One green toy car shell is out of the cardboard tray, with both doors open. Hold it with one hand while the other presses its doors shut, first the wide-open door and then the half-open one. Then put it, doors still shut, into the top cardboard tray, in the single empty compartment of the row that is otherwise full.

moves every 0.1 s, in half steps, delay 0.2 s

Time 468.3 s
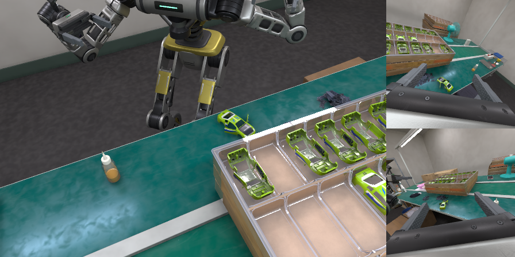C547 R419611457583507444444501417110e374667527 L555601467470529409405487528110e594654523

hold
R505504498 L505506487504496499500
R515508494501502498500 L510512463508492501500
R526512492501504498500 L518522436515486501500
R535516491499504497500 L523530415520478503500
R540522488499504496500 L518540405523474501500
R543526485502506494500 L511548400525472500500e523440476
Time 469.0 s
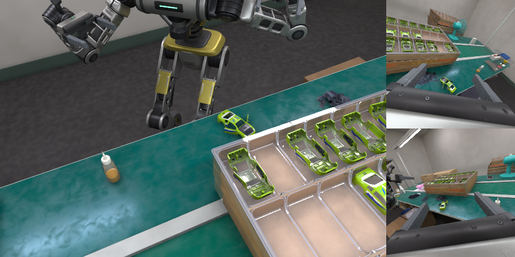C547 R423613455582506443443501418110e375669527 L558605458476537410403484519110e595652523

R542524487501506496500 L500554403525472500500e523436457
R538520488499506496500 L487560409525472502500e518430443
R531516490 L472568421525472502500e512436428
R523514493499502497500 L460574431525472502500
R514510496501502498500 L451580447527470503500
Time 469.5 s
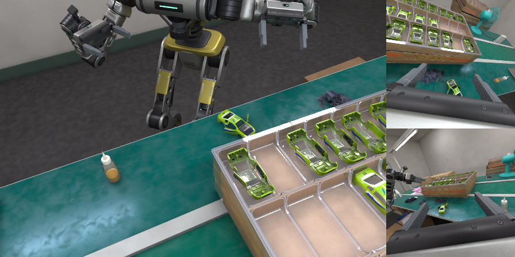C547 R434619452579503439439504421110e381675528 L558619432498557418402482490110e601636516

R507502498 L442582461527470503500
L434584477525472500500
R500500500 L428586494525474500493
L426584513525474502500
L426580525527472503481
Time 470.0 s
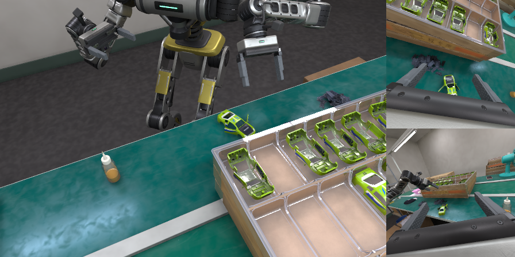C547 R437620451578502438438505422110e383676528 L543641421516575436409487461110e598622489

L426576538527474503500e434492408
L429570547525476502493e432494420
L439558547518478502500
L453542537515484501500
L471526524510490501500
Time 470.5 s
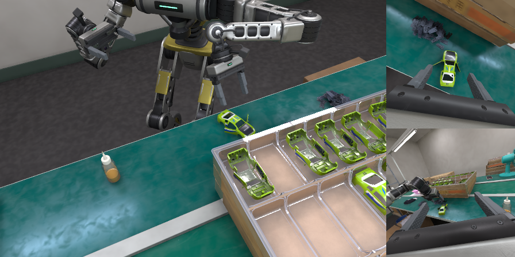C547 R436620451579502438438505422110e383676528 L523661430527587460421497439084e582618463

L486512510506496502500
L495506502
hold
L500500500500500500500
hold
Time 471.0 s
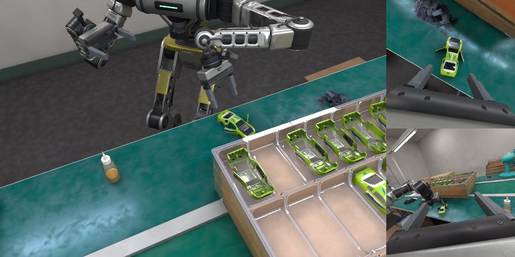C547 R436620451579502438438505422110e383676528 L518667434529590467425500434084e574620456

hold
L500508500
L503524499
L506542496
L506554494
L506554494
L507548492
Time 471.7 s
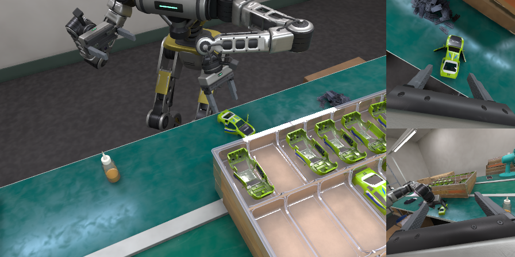C547 R436620451579502438438505422110e383676528 L519673434529590467425500434084e575621456

L507538492
L504532493
L503522497
hold
hold
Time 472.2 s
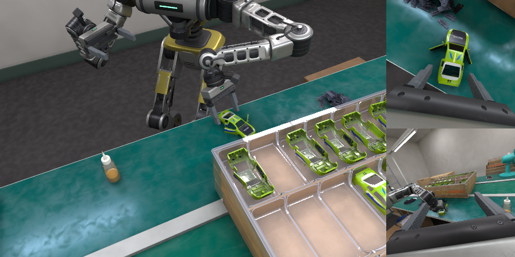C547 R436620451579502438438505422110e383676528 L520684432529590467425500434084e575626457

L500500500500500500460
L500500500500500500460
L500500500500500500460
L500500500500500500460
L500500500500500500490
